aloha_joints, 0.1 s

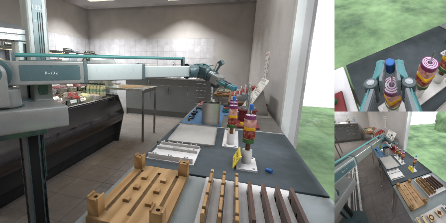R joints -76 91 250 250 -69 -77 -96, 494 933 1063, 94 0 -34, 0 -100 0, 13. Torso joints 632. Base. Camera 1110 -117 1167, -71 67 -20, 68 73 3
[-1.329, 1.591, 0.250, 0.250, -1.204, -1.348, -1.676, 0.14, 0.632, 0.000, 0.000, 0.000]

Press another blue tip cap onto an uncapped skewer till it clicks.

[-1.328, 1.583, 0.250, 0.250, -1.205, -1.345, -1.668, 0.00, 0.632, 0.000, 0.000, 0.000]
